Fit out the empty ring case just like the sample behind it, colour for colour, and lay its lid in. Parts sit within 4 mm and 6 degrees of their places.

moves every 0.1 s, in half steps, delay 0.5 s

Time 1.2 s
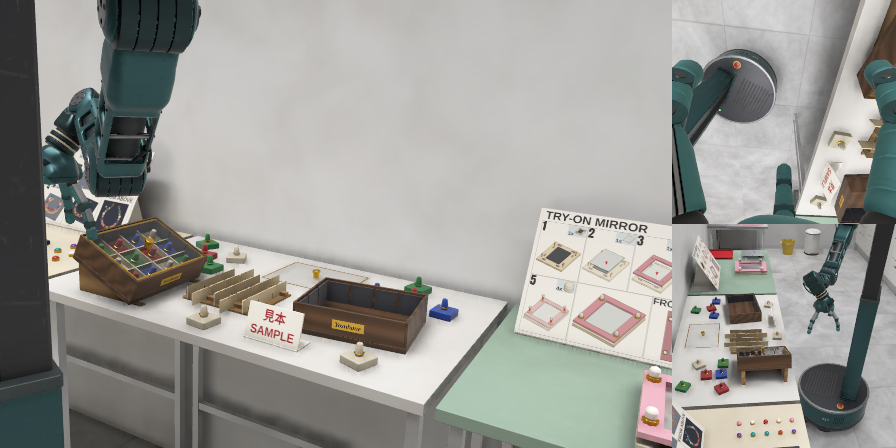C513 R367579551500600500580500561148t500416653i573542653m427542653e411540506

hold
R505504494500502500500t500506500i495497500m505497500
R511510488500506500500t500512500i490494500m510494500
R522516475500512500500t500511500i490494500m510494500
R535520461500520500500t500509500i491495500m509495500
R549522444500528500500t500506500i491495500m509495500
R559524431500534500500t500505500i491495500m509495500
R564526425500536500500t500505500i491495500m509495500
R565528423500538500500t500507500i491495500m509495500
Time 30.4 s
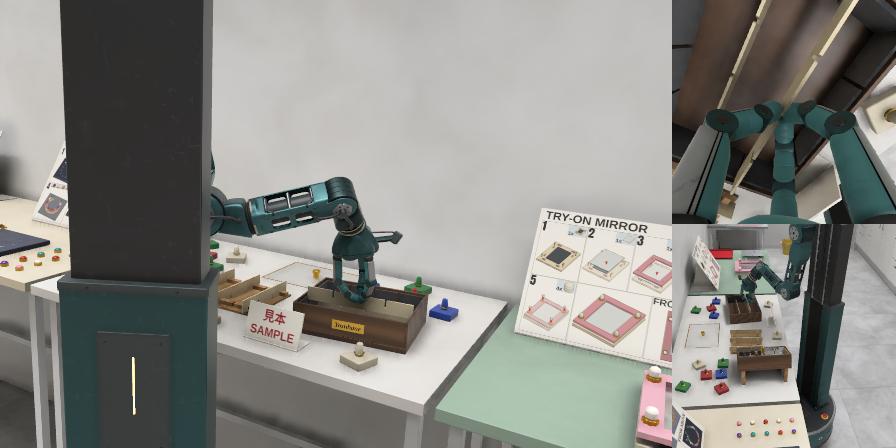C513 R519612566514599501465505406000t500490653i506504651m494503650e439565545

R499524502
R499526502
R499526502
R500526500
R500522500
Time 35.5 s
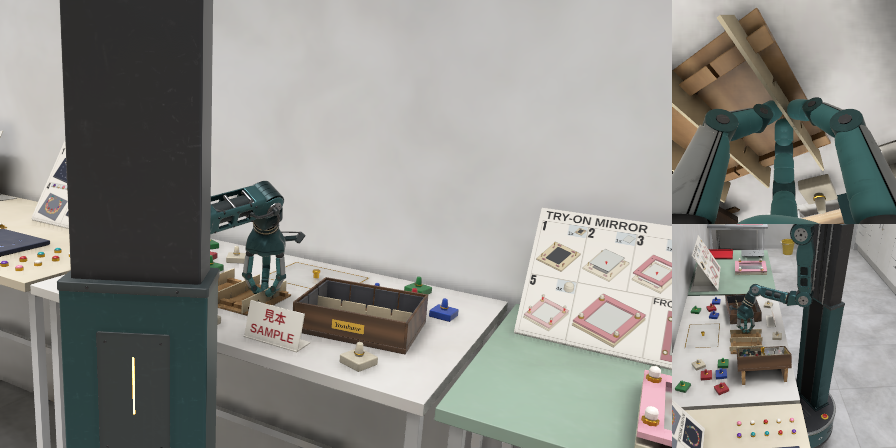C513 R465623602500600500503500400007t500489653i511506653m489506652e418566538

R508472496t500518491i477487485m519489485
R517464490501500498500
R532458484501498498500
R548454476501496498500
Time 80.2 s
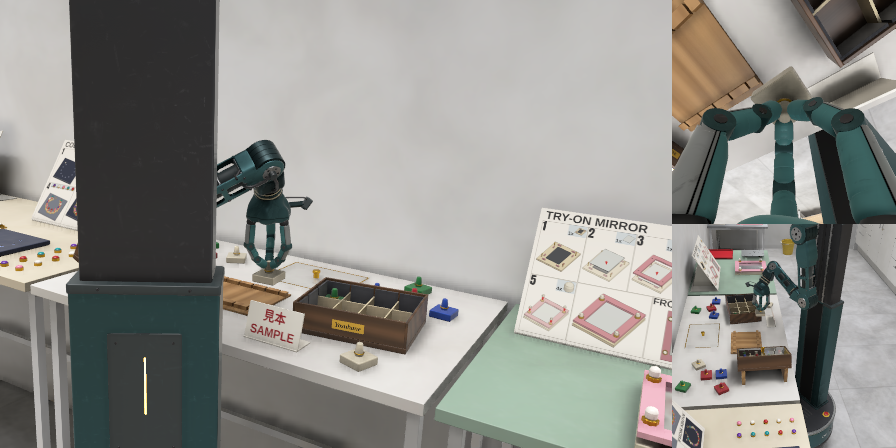C513 R472597575503600505500505400007t500489652i511506652m490506652e410566542

R530512506501498499500
R511506502
R503502500
hold
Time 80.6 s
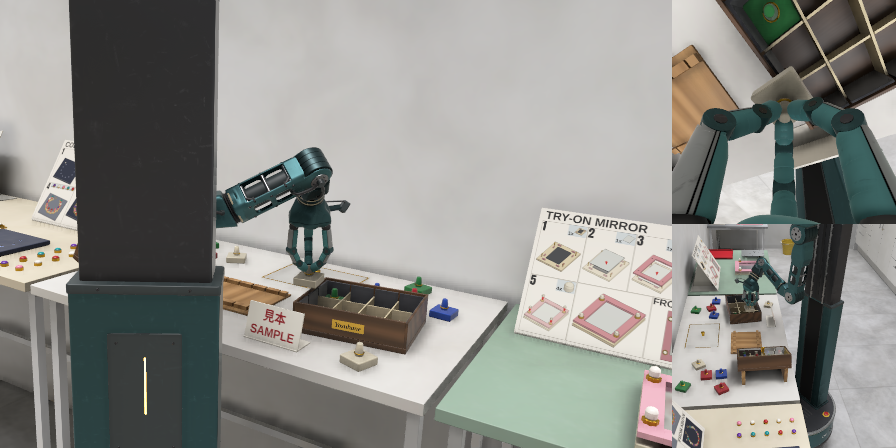C513 R491599579502600507508507401007t500489652i511506652m490506652e432566546

R500500500
R500502500
R501514501501502501500
R499526501501506501500
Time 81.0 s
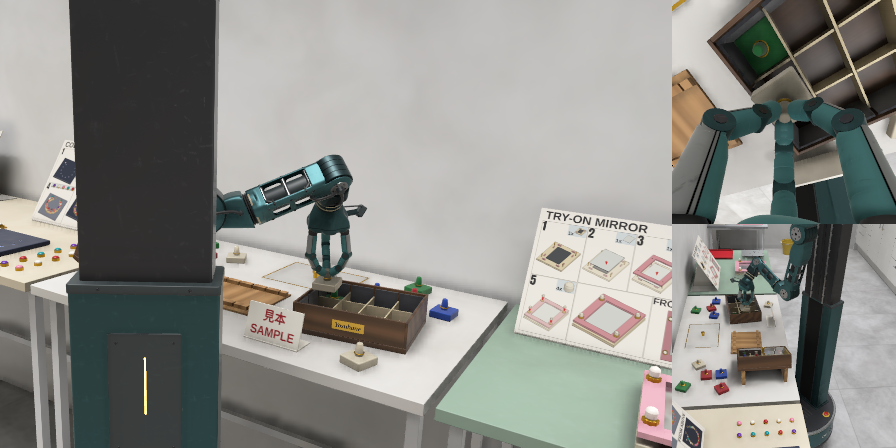C513 R501602581503600509511508401007t500489652i511506652m490506652e439565547

R497530503
R494528503
R496522502
R497516500
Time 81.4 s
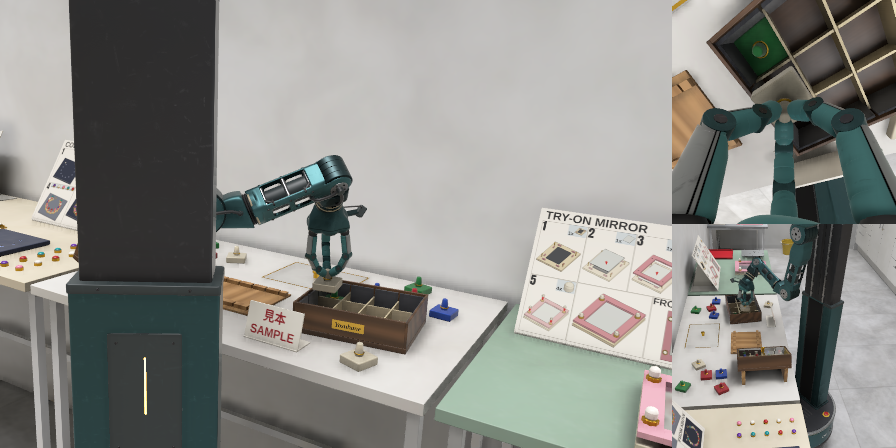C513 R501603581504600509511509401007t500489652i511506652m490506652e439565547

R497510497
R497506494
R498508496
R501510501497500503500t500510494i487492492m513492492
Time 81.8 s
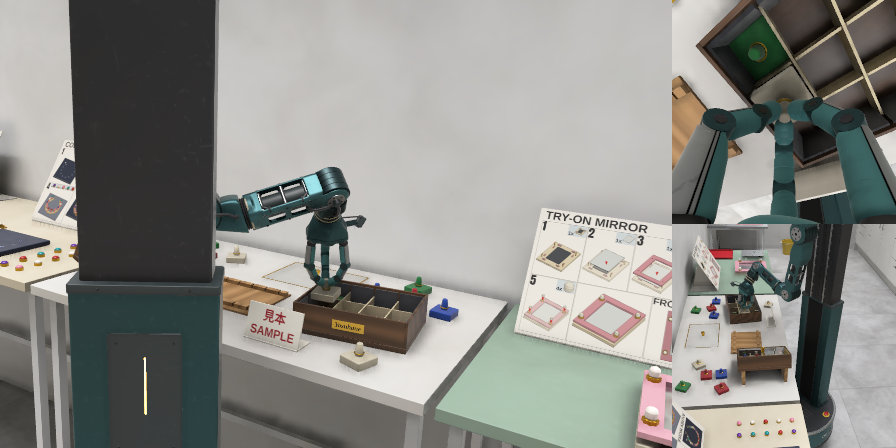C513 R501608582503600509508509401007t500489652i511506652m490506652e437565547

R504516504492500506500
R506520508487500505500
R504522507489500503500t500511495
R503520506492500503500
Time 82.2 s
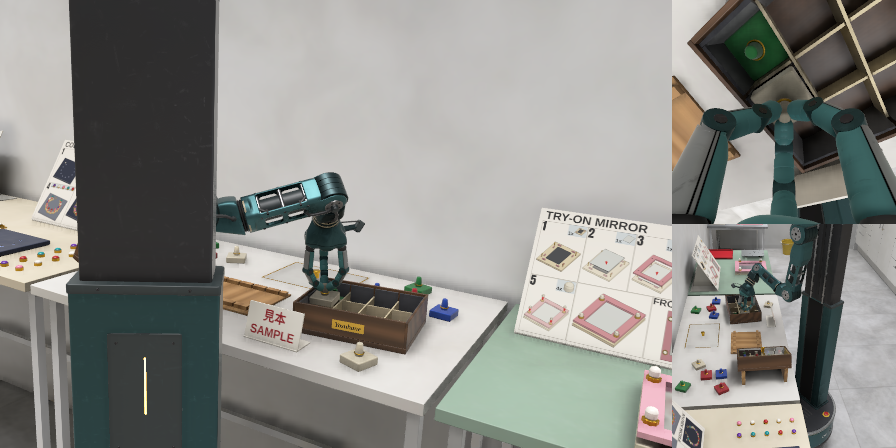C513 R500611581503599509508509401007t500489652i511506652m490506652e435565547

R500516503
R500514500
hold
hold
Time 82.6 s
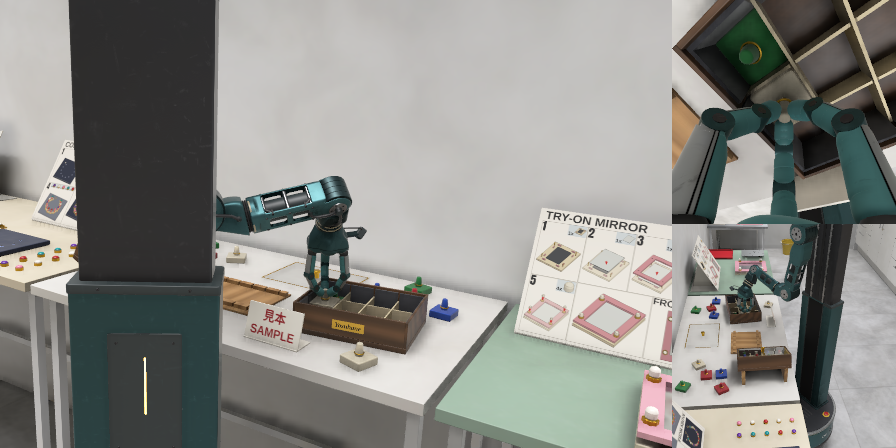C513 R501615582500600503508503400007t500488652i511506652m490506652e438565548

hold
Rt500506497i493496496m507496496
R500498500t500501500i499500500m501500500
R500496500t500499500i501500500m499500500
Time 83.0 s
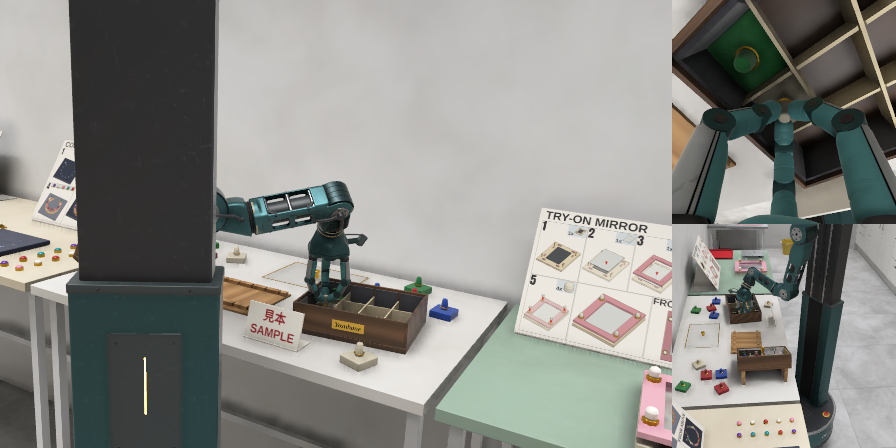C513 R501618582499600501508501400007t500488652i511506652m490506652e439565549

R500494500t500498500i501501500m499501500
R500488500t500498499i501501499m498501499
R500478500t500497499i502501499m498501499
R501464496t500494500i505503500m495503500
R503456491499504501500i504502501
R508462477499510501500
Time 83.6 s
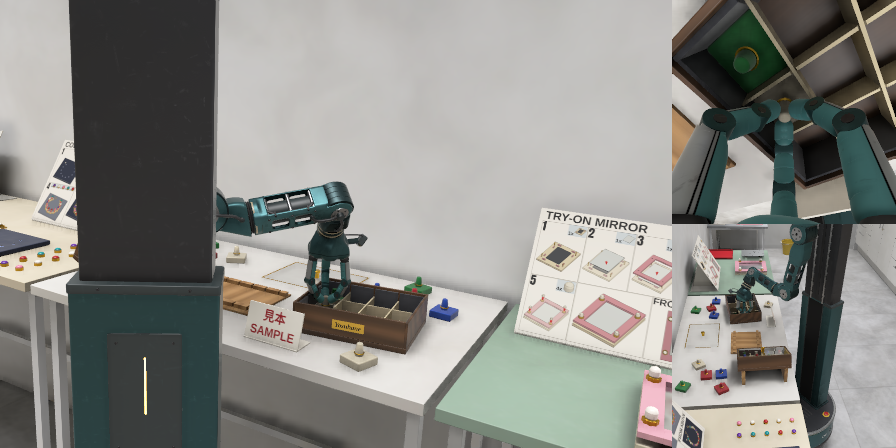C513 R501618582499600501508501400010t500487653i512507652m489506653e439565548

R514470458500516500500m498501500
R520480437500522500500
R524490421500528500500
R528496411500534500500
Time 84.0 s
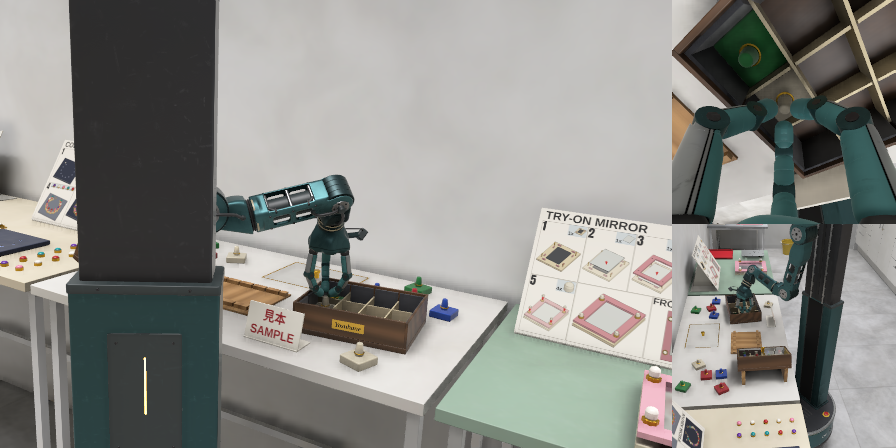C513 R501613582499600501508501400016t500483652i515508651m486508652e439565548

R529500407499536499500
R529506404499536499500
R529512404497534500500
R531520406497534500500
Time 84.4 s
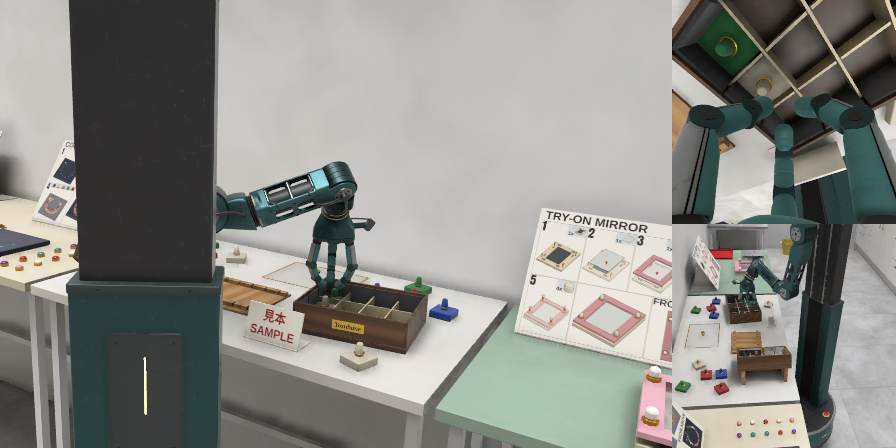C513 R504607574499600501497501400023t500480652i517510652m483510652e440564547

R529528410499534499500
R525534420499530499500
R520536434499524499500
R514532456499516499500
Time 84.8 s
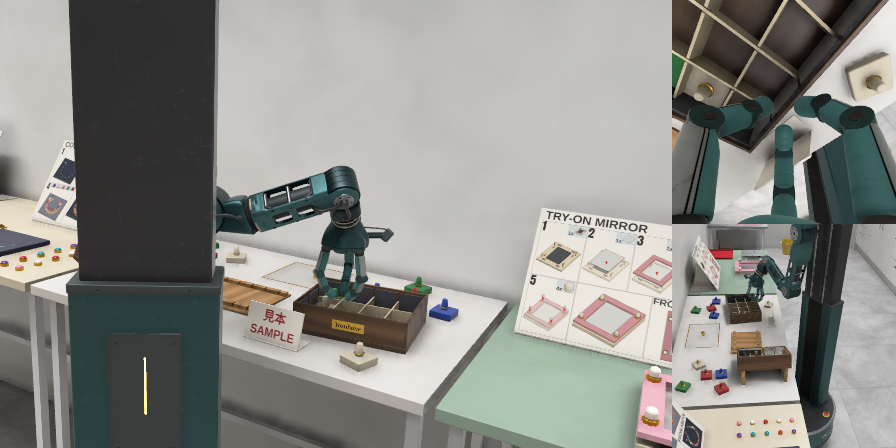C513 R509606557499600501475501403023t500480652i517510652m483510652e441564543

R508524474497510500500
R504512490
R503502497499502499500
R500500500
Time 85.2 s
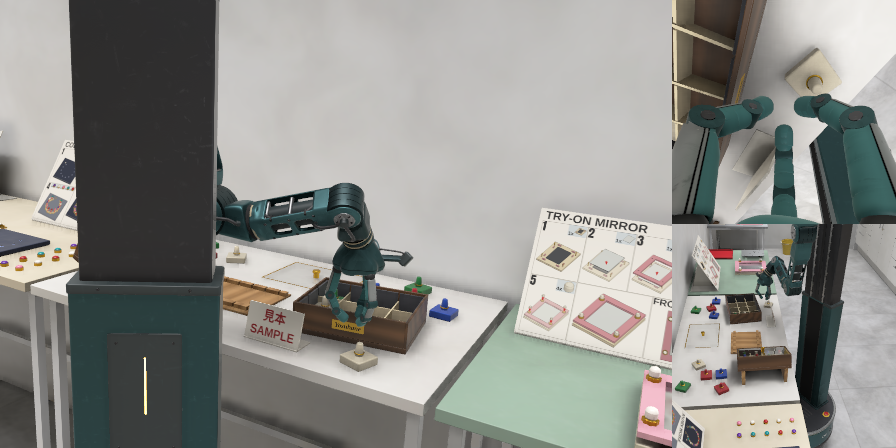C513 R516612535499600501449501414023t500480652i517510652m483510652e444563538

hold
hold
hold
R500512500t500505500i496497500m504498500
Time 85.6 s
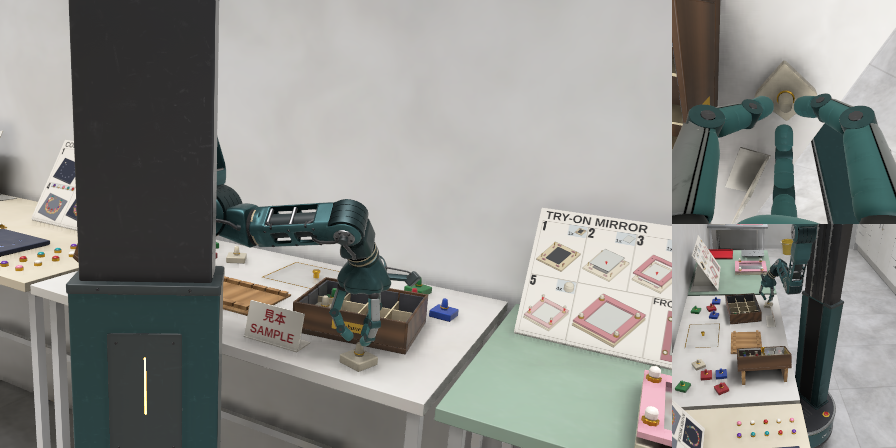C513 R518617528499600500442500418023t500480652i517510652m483510652e446563536

R499524499
R499520499t500505500i495497500m504498500
R500510500t500505500i495497500m504498500
Rt500505500i495497500m504498500
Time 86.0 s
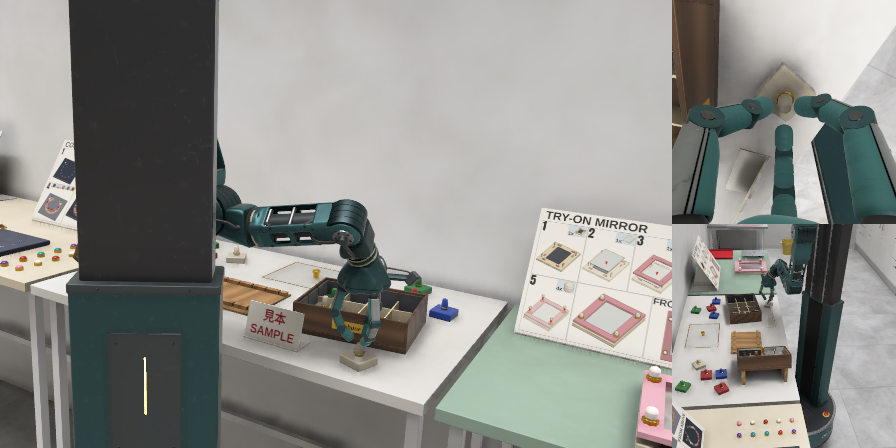C513 R518617528500600500442500419023t500480652i517510652m483510652e446563536

Rt500505500i495497500m504498500
R499494499t500501499i498499498m501499499
R499484501t500507496i490494494m509495495
R500460506500498500500t500513492i483490488m516491489
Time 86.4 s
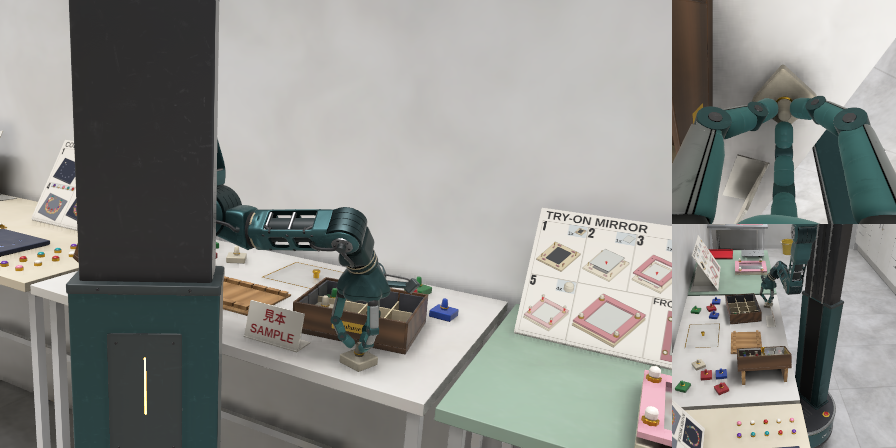C513 R518621528500600500442500419015t500485652i513508653m486508652e446563536

R503438511500494500500t500516491i479488486m520489487
R505422524501488501500
R509418541503482506500
R513432556503474506500
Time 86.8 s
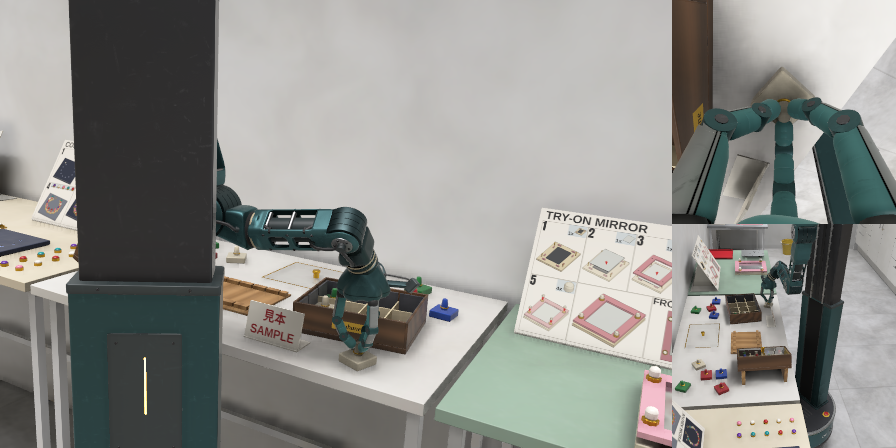C513 R518621528500600500442500419010t500487653i511506654m488507653e446563536

R517454570504468507500
R517478579504466507500
R517494579504466507500t500510495i486492492m513492493
R515508569504468507500m513492492
